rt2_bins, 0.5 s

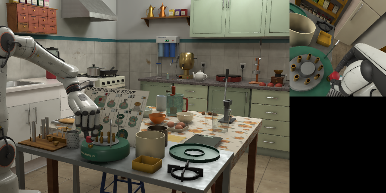R 408 -230 113, 2 -1 -100, -68 -73 0, 12, tips 21 43 176, 22 90 178, 9 64 89, -14 60 80, -31 59 72. Base. Camera -844 -562 483, 99 8 -15, 8 -100 1

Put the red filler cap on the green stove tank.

0 129 126 122 128 130 128 255 128 128 128 128 128 128 128 128 128 128 128 128 128 128 128 128 128 128
